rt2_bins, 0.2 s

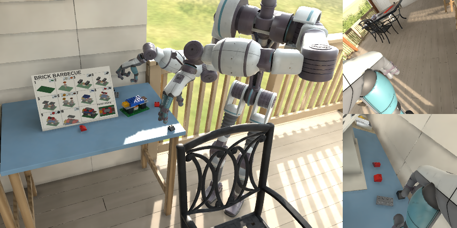R 248 -730 886, 13 -4 -99, 28 -96 8, 28, tips 24 25 133, 25 92 135, 8 54 93. L 682 -127 1127, 0 0 -100, -100 0 0, 119, tips 21 13 152, 30 -130 154, 6 -130 154. Base. Camera 1585 393 1803, -72 -42 -56, -54 84 7

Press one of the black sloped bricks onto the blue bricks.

0 119 106 121 133 127 85 193 128 128 128 128 128 128 128 128 128 128 128 128 128 128 128 0 128 128 128 128 128 128 128 128 128 128 128 128
